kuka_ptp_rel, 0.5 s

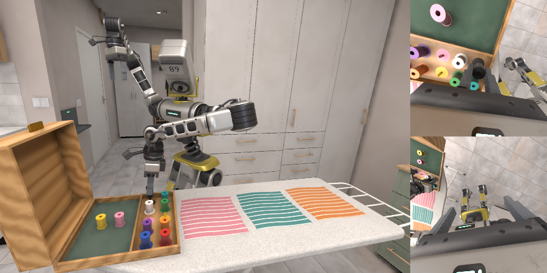R joints 163 25 -118 82 -28 109 -129, 316 -129 1338, 0 0 -100, 0 -100 0, 110. L joints 111 56 -118 123 89 -68 31, 386 202 945, 12 -8 -99, -56 -83 0, 25. Torso joints 418. Base. Camera 708 748 1310, -72 -64 -26, -67 74 2

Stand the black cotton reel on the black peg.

L: PTP_REL {A1 -1.59, A2 -0.24, A3 -0.45, A4 -0.04, A5 -1.80, A6 1.08, A7 0.69}
L: GRIP(20.2)
